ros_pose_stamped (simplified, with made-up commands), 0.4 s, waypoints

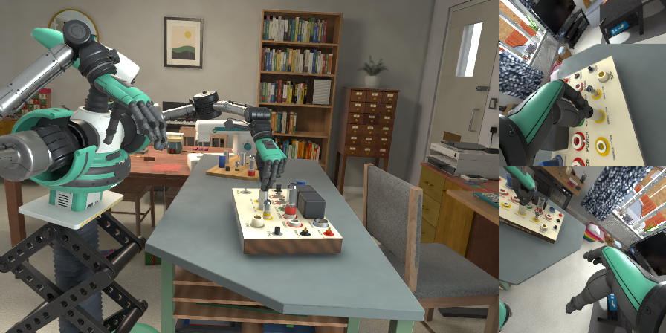R 343 -328 288, 1 0 -100, 100 0 1, 96, tips 15 -12 123, 21 106 124, 4 106 125, -13 107 122, -28 104 102. L 590 -9 121, 0 -1 -100, -57 82 -1, 0, tips 16 -44 123, 23 -49 125, 7 -48 124, -10 -41 57, -22 -41 51. Base. Camera 683 -1037 433, -13 96 -24, 99 15 5
right_pose: {position: {x: 0.3428, y: -0.3276, z: 0.2881}, orientation: {x: 0.707, y: 0.707, z: 0.001, w: 0.003}}
right_gripper: {position: 0.0960}
right_thumb: {thumb_x: 0.0149, thumb_y: -0.0120, thumb_z: 0.1231}
right_index: {index_x: 0.0211, index_y: 0.1056, index_z: 0.1242}
right_middle: {middle_x: 0.0039, middle_y: 0.1063, middle_z: 0.1253}
right_ring: {ring_x: -0.0125, ring_y: 0.1067, ring_z: 0.1216}
right_little: {little_x: -0.0282, little_y: 0.1044, little_z: 0.1022}
left_pose: {position: {x: 0.5896, y: -0.0089, z: 0.1211}, orientation: {x: 0.300, y: -0.954, z: 0.006, w: 0.002}}
left_gripper: {position: 0.0000}
left_thumb: {thumb_x: 0.0156, thumb_y: -0.0435, thumb_z: 0.1230}
left_index: {index_x: 0.0232, index_y: -0.0485, index_z: 0.1245}
left_middle: {middle_x: 0.0075, middle_y: -0.0476, middle_z: 0.1242}
left_ring: {ring_x: -0.0097, ring_y: -0.0413, ring_z: 0.0569}
left_little: {little_x: -0.0218, little_y: -0.0411, little_z: 0.0515}
base: {forward: 0.0000, left: 0.0000, turn_left: 0.000}

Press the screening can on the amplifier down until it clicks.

right_pose: {position: {x: 0.3423, y: -0.3274, z: 0.2885}, orientation: {x: 0.707, y: 0.707, z: 0.002, w: 0.003}}
left_pose: {position: {x: 0.5892, y: -0.0079, z: 0.1244}, orientation: {x: 0.301, y: -0.954, z: 0.002, w: 0.005}}
left_thumb: {thumb_x: 0.0176, thumb_y: -0.0613, thumb_z: 0.1154}
left_index: {index_x: 0.0208, index_y: -0.0400, index_z: 0.1211}
left_middle: {middle_x: 0.0050, middle_y: -0.0406, middle_z: 0.1201}
left_ring: {ring_x: -0.0103, ring_y: -0.0428, ring_z: 0.0549}
left_little: {little_x: -0.0218, little_y: -0.0423, little_z: 0.0501}
base: {forward: -0.0003, left: 0.0001, turn_left: 0.000}
